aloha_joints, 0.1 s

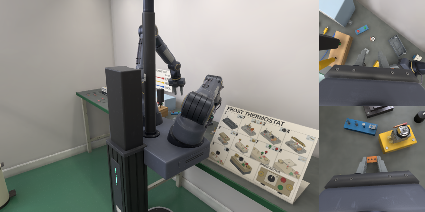R joints -27 94 -12 37 17 85 -143, 463 121 18, -56 13 -82, 22 98 0, 29. L joints -8 22 -25 109 -24 28 31, 487 340 213, 33 11 -94, 47 -88 6, 37. Torso joints 584. Base. Camera -571 -732 612, 60 74 -31, 77 -63 0
[-0.136, 0.379, -0.430, 1.896, -0.417, 0.484, 0.536, 0.33, -0.478, 1.643, -0.206, 0.645, 0.293, 1.491, -2.505, 0.27, 0.584, 0.000, 0.000, 0.000]

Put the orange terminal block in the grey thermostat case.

[-0.136, 0.379, -0.430, 1.896, -0.417, 0.484, 0.536, 0.33, -0.478, 1.640, -0.206, 0.653, 0.293, 1.485, -2.507, 0.23, 0.584, 0.000, 0.000, 0.000]
